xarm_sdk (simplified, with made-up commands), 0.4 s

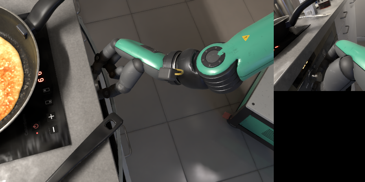R 605 647 806, 36 67 -65, 86 -50 -4, 10, tips 21 37 153, 24 80 155, 9 55 85. Camera 399 822 1406, 20 -32 -92, -82 -58 2
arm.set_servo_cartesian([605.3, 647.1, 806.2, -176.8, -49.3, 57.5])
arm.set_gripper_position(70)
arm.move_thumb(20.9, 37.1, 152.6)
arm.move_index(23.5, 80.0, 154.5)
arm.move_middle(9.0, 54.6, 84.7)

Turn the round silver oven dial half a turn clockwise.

arm.set_servo_cartesian([606.6, 646.0, 806.6, -155.3, -49.2, 41.0])
arm.set_gripper_position(0)
arm.move_thumb(24.1, 58.6, 145.8)
arm.move_index(27.1, 57.2, 146.7)
arm.move_middle(9.0, 54.6, 79.5)
